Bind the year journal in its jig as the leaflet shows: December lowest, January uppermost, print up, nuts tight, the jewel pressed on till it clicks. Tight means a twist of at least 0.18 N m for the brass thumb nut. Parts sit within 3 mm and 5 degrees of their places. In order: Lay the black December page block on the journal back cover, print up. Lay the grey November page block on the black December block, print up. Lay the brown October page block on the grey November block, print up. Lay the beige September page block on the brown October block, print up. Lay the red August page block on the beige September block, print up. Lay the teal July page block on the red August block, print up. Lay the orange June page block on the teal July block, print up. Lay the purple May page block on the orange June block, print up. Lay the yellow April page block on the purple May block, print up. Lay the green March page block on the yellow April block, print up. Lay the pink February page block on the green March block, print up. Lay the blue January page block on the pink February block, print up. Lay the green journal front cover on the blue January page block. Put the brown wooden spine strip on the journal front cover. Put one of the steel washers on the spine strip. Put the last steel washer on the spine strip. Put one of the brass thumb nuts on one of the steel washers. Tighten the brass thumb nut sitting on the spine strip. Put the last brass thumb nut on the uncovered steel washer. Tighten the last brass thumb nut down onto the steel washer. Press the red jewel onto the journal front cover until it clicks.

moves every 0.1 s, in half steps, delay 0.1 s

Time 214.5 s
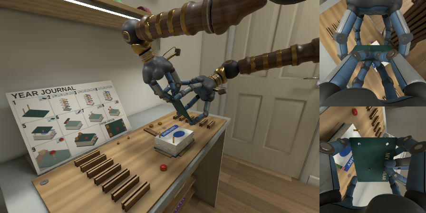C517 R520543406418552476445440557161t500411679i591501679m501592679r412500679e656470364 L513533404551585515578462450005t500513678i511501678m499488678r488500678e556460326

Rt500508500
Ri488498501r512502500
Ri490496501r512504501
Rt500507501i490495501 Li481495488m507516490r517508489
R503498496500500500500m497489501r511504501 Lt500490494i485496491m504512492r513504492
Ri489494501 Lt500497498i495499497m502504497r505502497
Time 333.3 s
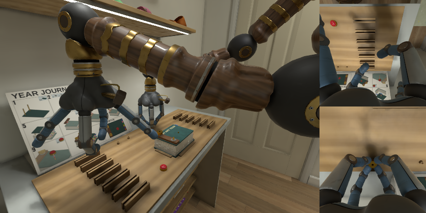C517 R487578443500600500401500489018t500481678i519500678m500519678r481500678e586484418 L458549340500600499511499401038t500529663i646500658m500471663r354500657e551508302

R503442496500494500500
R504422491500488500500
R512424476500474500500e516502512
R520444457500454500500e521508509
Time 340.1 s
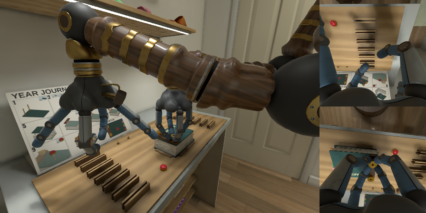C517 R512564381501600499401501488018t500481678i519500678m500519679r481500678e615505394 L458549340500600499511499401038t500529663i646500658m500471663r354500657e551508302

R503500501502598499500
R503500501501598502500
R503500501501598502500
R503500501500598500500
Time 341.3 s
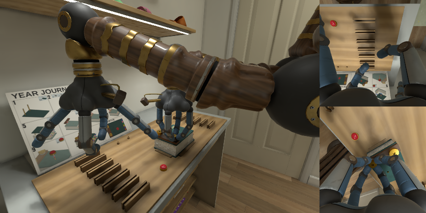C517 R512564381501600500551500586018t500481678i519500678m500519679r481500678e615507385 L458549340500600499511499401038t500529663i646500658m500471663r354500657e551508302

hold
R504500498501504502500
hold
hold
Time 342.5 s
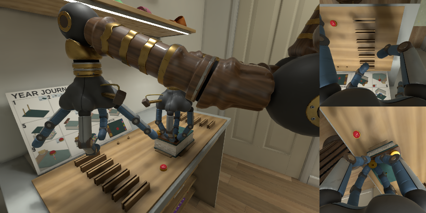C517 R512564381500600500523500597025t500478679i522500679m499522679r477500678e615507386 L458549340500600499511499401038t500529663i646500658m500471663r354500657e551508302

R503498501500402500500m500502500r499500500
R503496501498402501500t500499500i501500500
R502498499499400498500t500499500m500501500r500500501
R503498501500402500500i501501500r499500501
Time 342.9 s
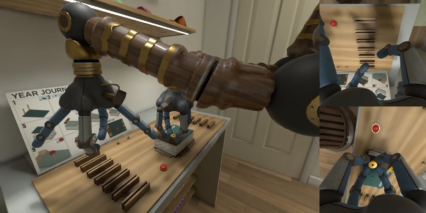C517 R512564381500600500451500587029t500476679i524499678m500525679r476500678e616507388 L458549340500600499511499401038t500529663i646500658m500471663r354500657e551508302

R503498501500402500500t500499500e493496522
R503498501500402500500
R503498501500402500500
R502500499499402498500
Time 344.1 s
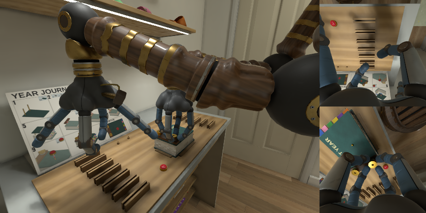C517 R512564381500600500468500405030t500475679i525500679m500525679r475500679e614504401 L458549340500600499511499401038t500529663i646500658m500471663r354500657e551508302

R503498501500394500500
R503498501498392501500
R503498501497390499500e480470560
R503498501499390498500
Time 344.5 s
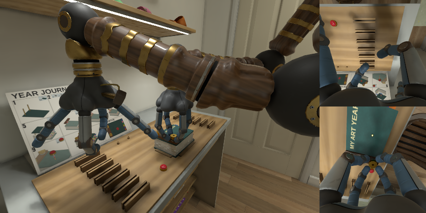C517 R512564381500600500548500412030t500475679i525500679m500525679r475500679e612500411 L458549340500600499511499401038t500529663i646500658m500471663r354500657e551508302

R503498501500388500500
R502498499498388501500
R502496499497388499500
R503496501497388499500
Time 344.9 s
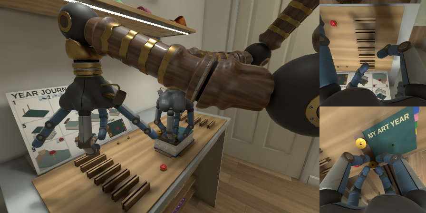C517 R512564381500600501598500479030t500475679i525500679m500525679r475500679e607492424 L458549340500600499511499401038t500529663i646500658m500471663r354500657e551508302

R503498501497418499500
R502498499498464501500
hold
hold
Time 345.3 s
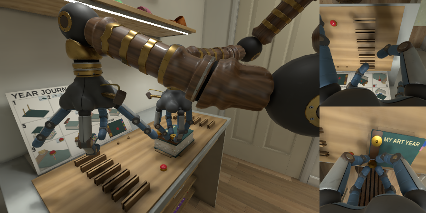C517 R512564381500600500596500527030t500475679i525500679m500525679r475500679e602484433 L458549340500600499511499401038t500529663i646500658m500471663r354500657e551508302

Rm500499500r501500500
Rt500505500i496500500m500495500r505500500
R503498501500502500500
Rt500505500i496500500m500494500r506500500
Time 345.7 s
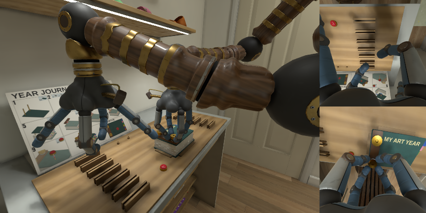C517 R512564381500600500596500526025t500477679i523500679m500523679r477500679e602484433 L458549340500600499511499401038t500529663i646500658m500471663r354500657e551508302

R502500499500502500500i495500500m500494500r506500500
Rt500499500i495500500m500499499r501500499
R503500501500504500500t500503498i496500498m500494497r505500497
R503500501500506500500t500508496i490500494m500488493r512500493
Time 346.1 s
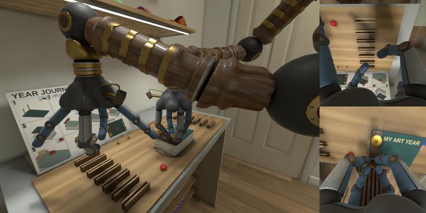C517 R512564381500600500597500525022t500479679i520500680m500520680r480500680e602484433 L458549340500600499511499401038t500529663i646500658m500471663r354500657e551508302

R502500499500510500500t500512494i486500491m500483491r517500491
R502500499500524500500t500509496i489500494m500487493r514500493
R502498499500544500500i489500494
R502498499500572500500i488501494m499486493r513499493
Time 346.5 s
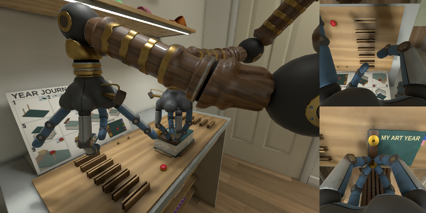C517 R512564381500600500599500510019t500480678i520500678m501519679r481501679e603486431 L458549340500600499511499401038t500529663i646500658m500471663r354500657e551508302

R503498501502598499500t500510495i486501492m498484491r515498492
R503498501503610501500t500511494i484501491m498483490r517498491
R502498499503612501500t500512494i483501491m499482490r518498490
R502498499501612502500
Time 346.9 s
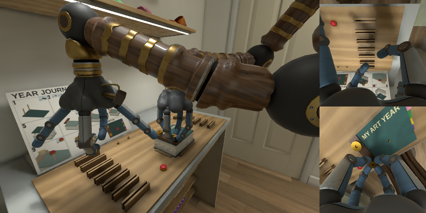C517 R512564381500600500580499440018t500481679i520500678m500519679r481501679e608494422 L458549340500600499511499401038t500529663i646500658m500471663r354500657e551508302

R502498499500610500500
R502498499502608499500
R502498499502606499500
R504498498503606501500
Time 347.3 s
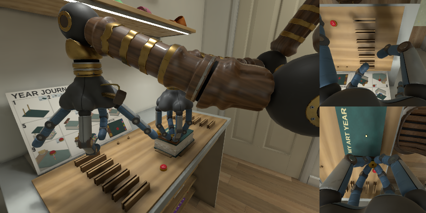C517 R512564381501600499509499400018t500481679i520500678m501519679r481501679e612501409 L458549340500600499511499401038t500529663i646500658m500471663r354500657e551508302

R504498498503606501500
R504498498500604500500
R502498499500602500500
R502498499500602500500
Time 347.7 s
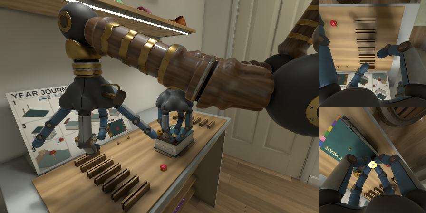C517 R512564381501600499435500424018t500481679i519500678m501519679r481501679e614504399 L458549340500600499511499401038t500529663i646500658m500471663r354500657e551508302

R502498499501602502500i483502490m498483490
R502498499503600501500
R502498499500598500500e497502490
R502498499500596500500
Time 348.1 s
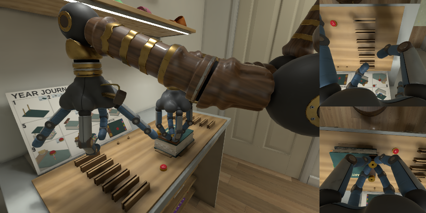C517 R512565381501600500400501491018t500481679i519500678m500519679r481500679e615506393 L458549340500600499511499401038t500529663i646500658m500471663r354500657e551508302

R502498499500596500500
R502498499501598502500
R502498499501598502500
R502498499501596502500
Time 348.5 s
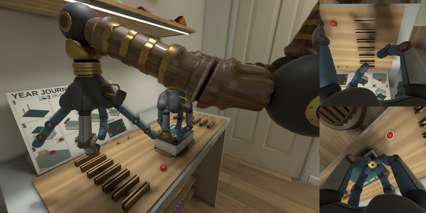C517 R512565381501600500415501553018t500481679i519500678m500519679r481500679e615506390 L458549340500600499511499401038t500529663i646500658m500471663r354500657e551508302

R502498499500596500500
R502498499500596500500
R502498499501596502500
R502498499501598502500
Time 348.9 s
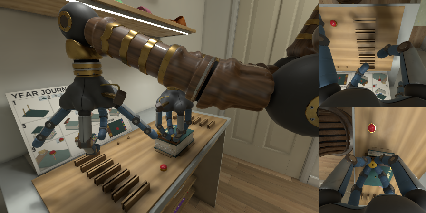C517 R512565381501600500482500598018t500481679i519501678m500519679r481500679e615507387 L458549340500600499511499401038t500529663i646500658m500471663r354500657e551508302

R502498499501598502500
R502498499500596500500
R502498499500596500500
R502498499501596502500e497498499
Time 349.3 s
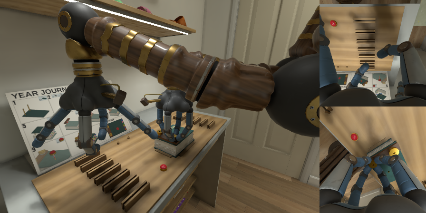C517 R512565381501600500554500584018t500481679i519501678m500519679r481501679e615507385 L458549340500600499511499401038t500529663i646500658m500471663r354500657e551508302

R503498501501598502500
R503498501500582500500
R502498499500544500500
hold
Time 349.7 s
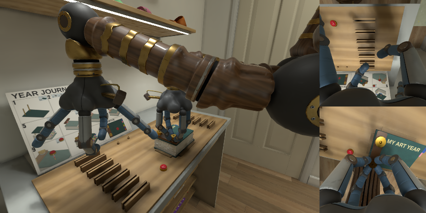C517 R512565381501600500594500535018t500481679i519501678m500519679r481501679e615507384 L458549340500600499511499401038t500529663i646500658m500471663r354500657e551508302

hold
R503498501500496500500t500510494i486500492m499484492r515498492
R503498501500494500500t500504498i494500497m499493497r506499497
R503498501500490500500t500499500i501500500m500501500r500501500
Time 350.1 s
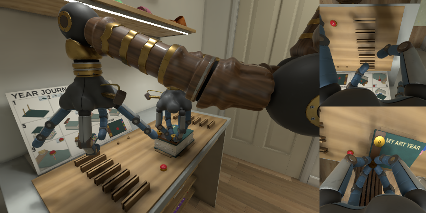C517 R512565381500600500594500535019t500481679i519501678m500519679r481500679e616507384 L458549340500600499511499401038t500529663i646500658m500471663r354500657e551508302

R502498499500480500500t500499500i501500500r499500500
R502500499501448502500t500499500i501500500m500502500r499500500
R503500501501418502500t500498499i502500499m500502499r498500499
R503498501500406500500t500496499i504499499m501503499r496500499
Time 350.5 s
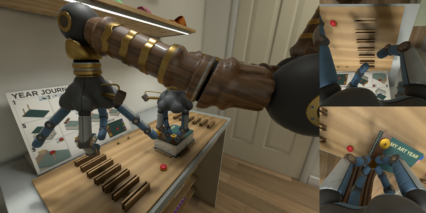C517 R512565381500600500580500561023t500479679i522501679m499522679r479500679e615507384 L458549340500600499511499401038t500529663i646500658m500471663r354500657e551508302

R503498501500402500500m501503499r496501499
R503498501500402500500t500498500i502500500r498501500
R504498500500402500500t500499501i500500501r499500501
R503498501500404500500m500501501
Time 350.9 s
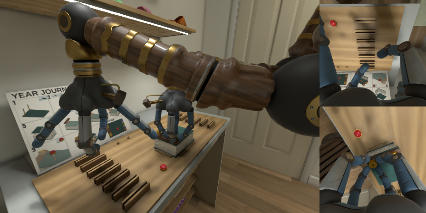C517 R512564381500600500518500598030t500475678i525501678m500525678r475501678e616507386 L458549340500600499511499401038t500529663i646500658m500471663r354500657e551508302

R502500499500404500500i500499501e494496519
R503500501499402498500
R503498501499402498500
R503498501498404501500
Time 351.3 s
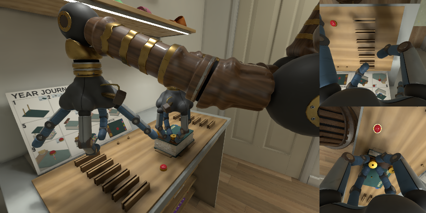C517 R512565381501600500446500584031t500475679i525500679m500526679r475500679e615506389 L458549340500600499511499401038t500529663i646500658m500471663r354500657e551508302

R503498501498404501500
R502498499500404500500
R503498501500404500500
R503500501500402500500
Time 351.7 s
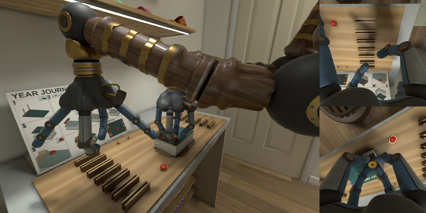C517 R512564381500600500403500526031t500475679i525500679m500526679r475500679e615506391 L458549340500600499511499401038t500529663i646500658m500471663r354500657e551508302

R503498501500402500500e492494527
R503498501500400500500
R503498501500398500500
R504498498499398498500
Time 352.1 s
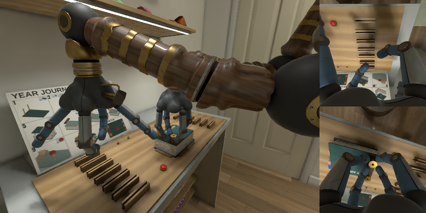C517 R512565381500600500412500452031t500475679i525500679m500526679r475500679e615505395 L458549340500600499511499401038t500529663i646500658m500471663r354500657e551508302

R503498501500400500500
R503498501500400500500e492488536
R504498500500398500500
R503498501500396500500
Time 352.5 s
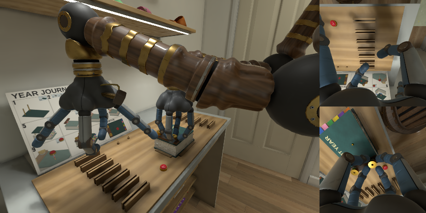C517 R512564381500600501471501404031t500475679i525500679m500526679r475500679e614504401 L458549340500600499511499401038t500529663i646500658m500471663r354500657e551508302

R502498499497394499500
R503498501499392498500
R503498501500392500500e481472558
R502498499498394501500
